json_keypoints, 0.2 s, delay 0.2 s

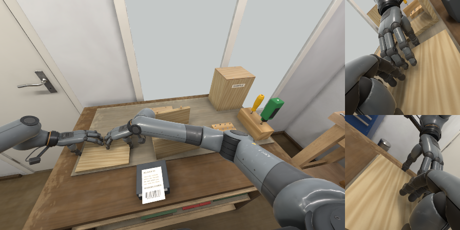R 518 198 39, 1 24 -97, 5 97 24, 91, tips 16 -10 122, 28 97 125, 6 98 125, -17 98 121. L 525 334 40, 10 -23 -97, -36 90 -25, 89, tips 16 8 123, 28 -97 125, 6 -98 125, -17 -97 122. Base. Head -8 43. Camera 132 -12 576, 73 -10 -68, -14 -99 0
{"right": {"points": [516.4, 169.1, 155.8, 515.0, 144.7, 25.8, 520.6, 252.1, 53.0], "thumb": [16.1, -9.9, 122.1], "index": [28.2, 97.3, 125.2], "middle": [5.6, 97.8, 124.7], "ring": [-17.2, 97.8, 120.7]}, "left": {"points": [513.1, 361.9, 156.5, 505.6, 382.7, 26.6, 544.9, 285.3, 54.2], "thumb": [15.8, 7.7, 122.7], "index": [28.2, -97.1, 124.7], "middle": [5.6, -97.8, 124.7], "ring": [-17.1, -97.4, 121.5]}, "base": [0.0, 0.0, 0.000], "head": [-0.137, 0.749]}

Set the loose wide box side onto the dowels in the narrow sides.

{"right": {"points": [515.7, 169.8, 166.6, 514.8, 155.5, 38.8, 519.4, 245.2, 62.4], "thumb": [18.2, 3.9, 124.5], "index": [28.2, 97.0, 125.5], "middle": [5.6, 97.9, 124.7], "ring": [-16.7, 97.6, 120.7]}, "left": {"points": [513.6, 361.5, 169.3, 508.9, 374.8, 41.2, 542.7, 291.0, 65.5], "thumb": [17.9, -0.3, 124.7], "index": [28.2, -97.0, 124.7], "middle": [5.6, -98.0, 124.7], "ring": [-17.0, -97.0, 121.4]}}
